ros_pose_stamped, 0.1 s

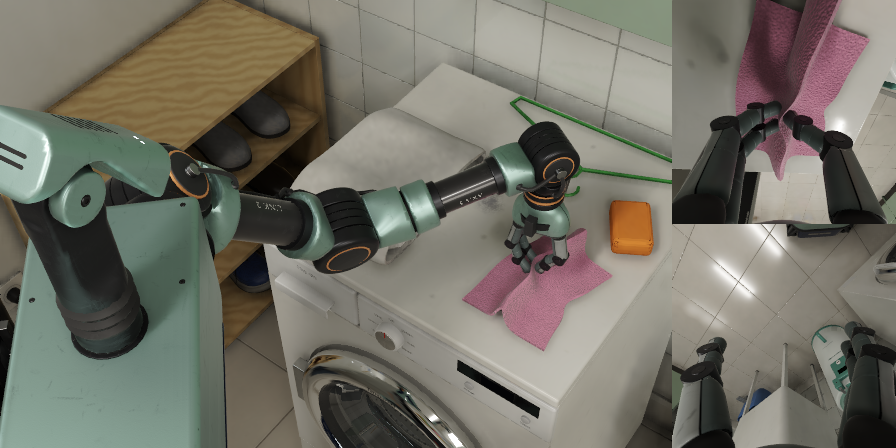R 544 -237 53, 0 0 -100, 0 100 0, 126, tips 0 -75 146, 12 74 147, -12 74 147. L 590 411 56, 1 -2 -100, 73 -68 2, 1, tips 0 7 146, 12 -11 146, -12 -10 147. Camera 249 -523 1219, 2 68 -74, 99 -10 -7
right_pose: {position: {x: 0.5442, y: -0.2368, z: 0.0534}, orientation: {x: 0.000, y: -1.000, z: 0.001, w: 0.001}}
right_gripper: {position: 0.1261}
right_thumb: {thumb_x: 0.0000, thumb_y: -0.0749, thumb_z: 0.1456}
right_index: {index_x: 0.0115, index_y: 0.0736, index_z: 0.1467}
right_middle: {middle_x: -0.0115, middle_y: 0.0736, middle_z: 0.1467}
left_pose: {position: {x: 0.5896, y: 0.4111, z: 0.0556}, orientation: {x: 0.916, y: 0.400, z: 0.002, w: 0.011}}
left_gripper: {position: 0.0005}
left_thumb: {thumb_x: 0.0000, thumb_y: 0.0072, thumb_z: 0.1457}
left_index: {index_x: 0.0115, index_y: -0.0107, index_z: 0.1464}
left_middle: {middle_x: -0.0115, middle_y: -0.0101, middle_z: 0.1471}

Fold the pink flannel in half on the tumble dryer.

right_pose: {position: {x: 0.5435, y: -0.2369, z: 0.0534}, orientation: {x: 0.000, y: -1.000, z: 0.001, w: 0.001}}
left_pose: {position: {x: 0.5966, y: 0.4044, z: 0.0834}, orientation: {x: 0.916, y: 0.400, z: 0.005, w: 0.012}}
left_gripper: {position: 0.0000}
left_thumb: {thumb_x: 0.0000, thumb_y: -0.0045, thumb_z: 0.1404}
left_index: {index_x: 0.0115, index_y: -0.0011, index_z: 0.1434}
left_middle: {middle_x: -0.0115, middle_y: 0.0000, middle_z: 0.1432}
